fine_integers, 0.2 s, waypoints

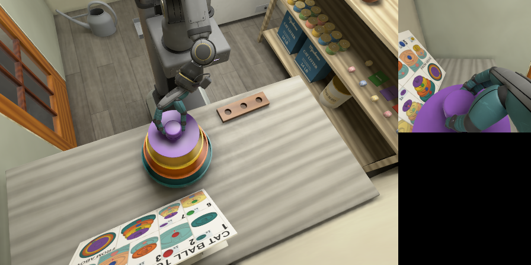R 497 -165 1023, 71 -15 -68, -23 -97 -3, 39, tips 13 13 105, 18 63 105, 3 65 105. Base. Camera 760 -206 1598, -36 17 -92, 36 93 3
49723,-16537,102289,28024,-3416,12190,3885,1252,1289,10458,1849,6331,10518,349,6539,10519,0,0,0

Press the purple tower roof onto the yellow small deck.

49732,-16553,100578,28092,-3458,12163,2385,1752,5658,8565,1690,3525,9521,408,4729,9915,22,12,0
